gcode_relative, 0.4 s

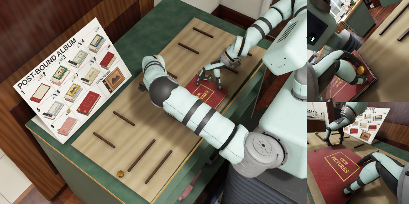R 412 -83 48, -19 54 -82, 94 35 1, 53, tips 13 -8 104, 13 79 106, 6 36 62. L 457 92 54, -3 1 -100, 100 -3 -3, 37, tips 13 -14 104, 20 -64 105, 5 -65 105. Base. Camera -5 711 1226, 38 -42 -82, -80 -60 -6

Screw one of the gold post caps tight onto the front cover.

T1 G91 G1 X0.1 Y0.5 Z0.0 A0.0 B0.0 C0.0 S52.3
T1 M100 (index) -0.1 -1.4 0.5
T2 G91 G1 X-0.1 Y0.9 Z-0.5 A-0.1 B-0.3 C45.7 S37.7
